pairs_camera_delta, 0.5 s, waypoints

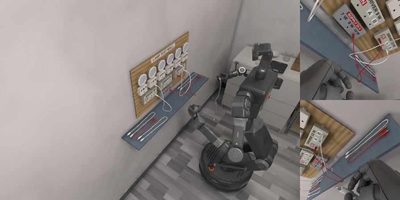R 631 -186 1835, -67 57 -48, -67 -19 72, 1, tips 18 33 107, 18 55 109, 6 43 72, -10 41 64, -22 40 58. L 375 40 1610, 58 -53 62, 77 9 -64, 0, tips 17 -37 106, 19 -57 108, 6 -43 74, -10 -40 66, -22 -39 59. Base. Camera 2149, -5 -73 -68

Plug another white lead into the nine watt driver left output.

R: position x=+0 y=+0 z=+0 grip=-1 thumb thumb_x=+0 thumb_y=+2 thumb_z=-1 index index_x=+0 index_y=-3 index_z=-2 middle middle_x=+0 middle_y=+0 middle_z=+0 little little_x=+0 little_y=+0 little_z=+0 | L: thumb thumb_x=+0 thumb_y=+0 thumb_z=+0 index index_x=-1 index_y=+0 index_z=-1 middle middle_x=+0 middle_y=+0 middle_z=+0 ring ring_x=+0 ring_y=+0 ring_z=+0 little little_x=+0 little_y=+0 little_z=+0
